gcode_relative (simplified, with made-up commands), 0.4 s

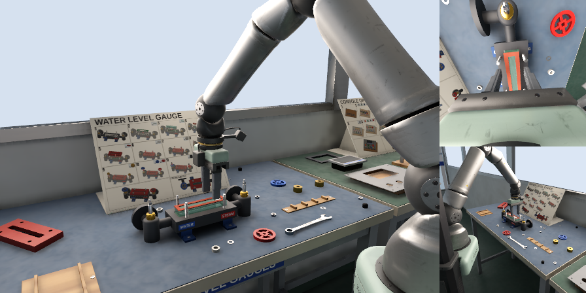R 443 -313 944, 1 0 -100, -59 81 0, 48. Camera 321 472 1262, 12 -96 -24, -99 -12 0

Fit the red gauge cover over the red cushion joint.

G91 G1 X68.4 Y28.1 Z43.1 A1.8 B-2.5 C-9.4 S61.9
